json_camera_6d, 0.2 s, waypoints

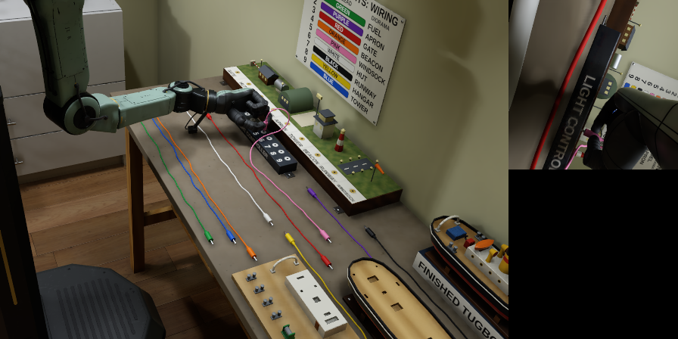R 40 -127 1592, 80 56 -19, 54 -55 64, 0, tips 22 44 128, 25 67 130, 8 54 76, -14 51 67. Base. Camera 916, 10 -79 -60
{"arm": {"position": [0.040, -0.127, 1.592], "rotation": [-0.252, 0.614, 0.748, 0.538, -0.554, 0.636], "gripper": 0.000, "thumb": [0.022, 0.044, 0.128], "index": [0.025, 0.067, 0.130], "middle": [0.008, 0.054, 0.076], "ring": [-0.014, 0.051, 0.067]}, "base": [0.000, 0.000, 0.000]}

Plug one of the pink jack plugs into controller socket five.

{"arm": {"position": [0.037, -0.126, 1.597], "rotation": [-0.278, 0.601, 0.749, 0.540, -0.547, 0.640], "gripper": 0.000, "thumb": [0.026, 0.060, 0.119], "index": [0.028, 0.052, 0.121], "middle": [0.008, 0.054, 0.076], "ring": [-0.014, 0.051, 0.067]}, "base": [0.000, 0.000, 0.001]}
